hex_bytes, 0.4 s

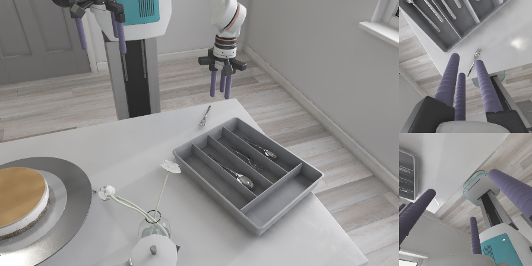R -252 387 852, 0 100 0, -94 0 -35, 116. L 87 550 859, -2 100 -9, -96 -4 -27, 38. Camera 704, 2 64 76, 100 -3 0

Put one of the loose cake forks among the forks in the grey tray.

800805801800800800000723A7CB7A7AA86285DAB8
